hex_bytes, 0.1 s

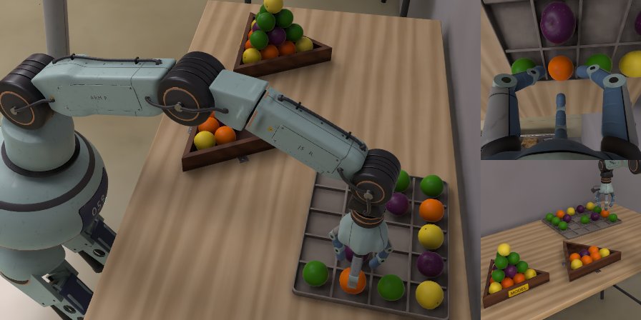R 228 1031 756, -1 100 0, 69 0 -73, 57, tips 0 -36 147, 32 18 147, -32 19 147. Base. Camera 1113, 0 70 71, 100 0 0

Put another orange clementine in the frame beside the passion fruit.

8048058547F880A800991800800800800800800800800800800800800
